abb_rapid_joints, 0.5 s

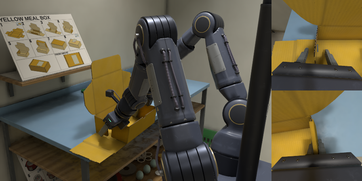R joints -14 30 -22 104 -12 25 2, 536 -242 844, 37 3 -93, 3 -100 -2, 10. L joints -49 44 -19 109 -80 24 104, 512 -11 856, 64 -1 -77, -1 -100 0, 56. Torso joints 428. Base. Camera -161 714 1346, 56 -77 -31, -80 -59 1
T_ROB_R: MoveAbsJ [-14.0,30.4,-21.8,103.8,-12.3,24.7,2.3], vmax, fine, tool0;
T_ROB_R: g_MoveTo 10.3;
T_ROB_L: MoveAbsJ [-49.4,44.2,-19.0,109.2,-79.6,23.8,104.2], vmax, fine, tool0;
T_ROB_L: g_MoveTo 55.6;
Set_torso [427.7];
Set_base [0.0,0.0,0.0];

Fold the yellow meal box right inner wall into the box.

T_ROB_R: MoveAbsJ [-15.9,32.6,-24.2,104.6,-13.3,22.0,5.3], vmax, fine, tool0;
T_ROB_R: g_MoveTo 24.0;
T_ROB_L: MoveAbsJ [-35.5,37.4,-1.5,102.6,-55.4,37.8,73.5], vmax, fine, tool0;
Set_base [0.0,0.1,0.0];
